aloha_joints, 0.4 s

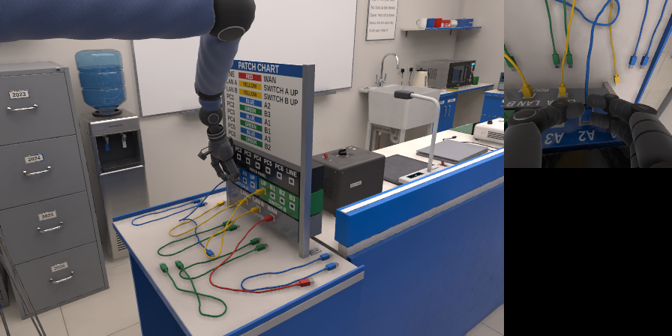R joints 92 16 -119 90 -50 -13 76, 860 29 964, 30 12 -95, 4 99 13, 5, tips 0 -17 160, 15 7 162, -15 14 161. Torso joints 905. Base. Camera 182 -1051 1464, 55 76 -34, 80 -59 -2
[1.608, 0.284, -2.081, 1.565, -0.871, -0.220, 1.326, 0.03, 0.000, -0.017, 0.160, 0.015, 0.007, 0.162, -0.015, 0.014, 0.161, 0.905, 0.000, 0.000, 0.000]

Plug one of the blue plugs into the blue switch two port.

[1.603, 0.276, -2.078, 1.525, -0.867, -0.199, 1.300, 0.00, 0.000, 0.004, 0.146, 0.015, -0.011, 0.150, -0.015, -0.003, 0.151, 0.905, 0.000, 0.000, 0.000]
